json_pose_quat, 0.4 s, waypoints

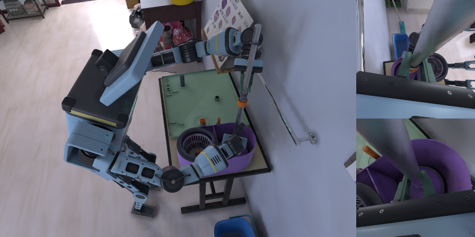R 627 54 908, 10 70 -70, 99 -15 -1, 24. L 630 62 1246, -5 -71 -70, -100 6 1, 20. Base. Camera 511 -683 1959, -15 62 -77, 99 14 -7
{"right": {"position": [0.627, 0.054, 0.908], "rotation": [0.254, -0.701, -0.600, -0.291], "gripper": 0.024}, "left": {"position": [0.630, 0.062, 1.246], "rotation": [0.284, 0.634, -0.670, 0.260], "gripper": 0.020}, "base": [0.000, 0.000, 0.000]}

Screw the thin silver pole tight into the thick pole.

{"right": {"position": [0.626, 0.053, 0.907], "rotation": [0.253, -0.701, -0.601, -0.290], "gripper": 0.001}, "left": {"position": [0.631, 0.062, 1.245], "gripper": 0.033}}
